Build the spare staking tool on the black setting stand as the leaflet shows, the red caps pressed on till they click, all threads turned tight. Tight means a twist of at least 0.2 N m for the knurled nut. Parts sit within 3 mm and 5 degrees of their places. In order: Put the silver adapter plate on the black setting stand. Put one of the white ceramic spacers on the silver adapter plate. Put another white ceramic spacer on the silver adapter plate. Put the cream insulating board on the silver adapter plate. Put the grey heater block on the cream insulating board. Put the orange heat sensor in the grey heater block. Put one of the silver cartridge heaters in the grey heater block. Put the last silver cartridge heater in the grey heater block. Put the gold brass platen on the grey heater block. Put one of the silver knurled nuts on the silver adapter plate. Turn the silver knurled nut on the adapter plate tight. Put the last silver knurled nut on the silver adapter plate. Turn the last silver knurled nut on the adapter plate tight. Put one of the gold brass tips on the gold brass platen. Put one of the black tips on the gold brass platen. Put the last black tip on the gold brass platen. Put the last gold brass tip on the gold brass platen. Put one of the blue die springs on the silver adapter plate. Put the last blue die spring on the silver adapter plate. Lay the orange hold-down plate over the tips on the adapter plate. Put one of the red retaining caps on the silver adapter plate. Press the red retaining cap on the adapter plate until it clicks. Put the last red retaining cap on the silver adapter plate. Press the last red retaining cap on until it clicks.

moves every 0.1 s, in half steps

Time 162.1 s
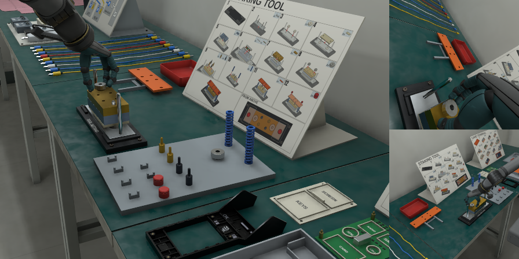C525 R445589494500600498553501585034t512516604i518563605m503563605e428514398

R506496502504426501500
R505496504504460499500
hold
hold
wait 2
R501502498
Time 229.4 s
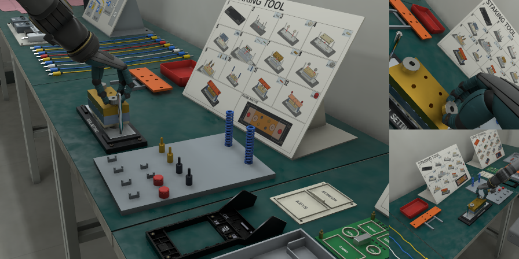C525 R456589473501600500587499549017t509525604i518553605m504556605e417499394

R503500497499528502500t510523491
R503500497498522499500
R504500495
hold
Rt511524490
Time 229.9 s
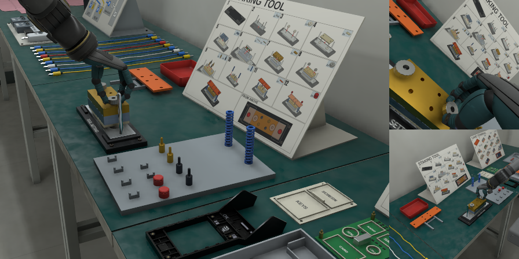C525 R456589473501600500592499538017t509525604i518552605m504556605e419500396

R502500499500500500500
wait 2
Rt512524490
hold
Rt509517494i499492497m500492497
R502498499t502505499i500498499m500498499
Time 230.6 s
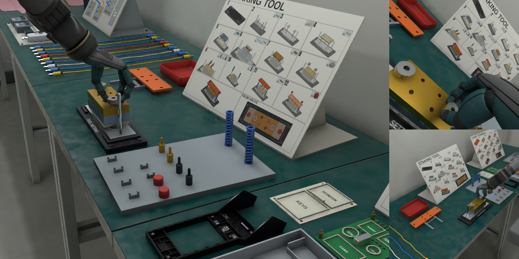C525 R456589474501600500592499539012t519529603i518550604m504556605e419500396

R502496494t492495501i500502500m500501500
Rt492495501i500503500m500502500
Rt493495500i500503500m500502500
Rt495497500i500503501m500502500
R501500498t497493500i500507501m500506500
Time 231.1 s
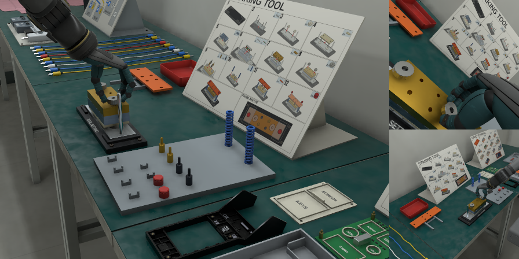C525 R456588473501600500592499538022t512521604i519554604m503558605e419500396

Rt500493500i499509501m500504500
Rt502495500i499507500
Rt502498500i499503500
hold
R502488499
